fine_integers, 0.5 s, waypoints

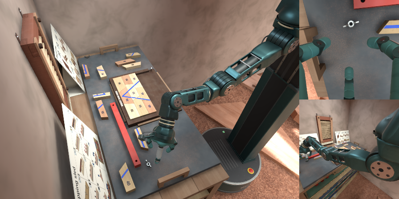R 719 197 118, 16 6 -99, -48 -87 -13, 71, tips 0 -44 153, 38 22 153, -38 22 153. Base. Camera 885 580 872, -21 -66 -72, -95 30 1
71870,19675,11826,-29363,7722,-2064,7110,0,-4427,15255,3788,2187,15286,-3771,2177,15250,0,0,0

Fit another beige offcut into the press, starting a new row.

72135,19648,11725,-29364,7718,-2025,7056,0,-4417,15255,3838,2158,15288,-3773,2136,15175,10206,229,482
